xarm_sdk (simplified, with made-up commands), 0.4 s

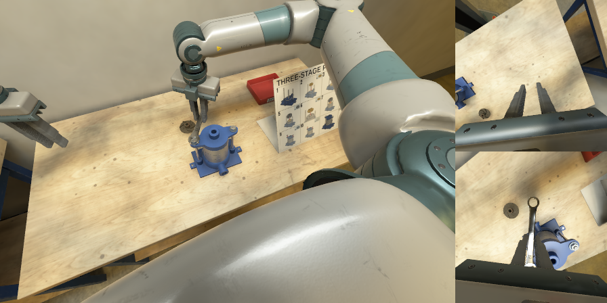R 544 -147 181, 3 2 -100, -70 -71 -3, 19. L 604 271 236, 0 0 -100, 42 91 0, 30. Base. Head -28 60. Camera 120 -27 687, 44 -24 -87, -47 -88 1
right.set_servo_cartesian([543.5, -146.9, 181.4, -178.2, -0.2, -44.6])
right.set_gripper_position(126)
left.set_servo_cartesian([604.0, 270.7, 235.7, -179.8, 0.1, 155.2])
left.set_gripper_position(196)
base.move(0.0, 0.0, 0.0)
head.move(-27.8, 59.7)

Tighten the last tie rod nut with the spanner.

right.set_servo_cartesian([529.7, -161.1, 181.5, -179.9, -0.4, -52.9])
right.set_gripper_position(0)
left.set_servo_cartesian([603.5, 269.9, 236.3, -179.9, 0.1, 155.2])
base.move(0.2, 0.1, 0.1)
head.move(-27.7, 59.6)
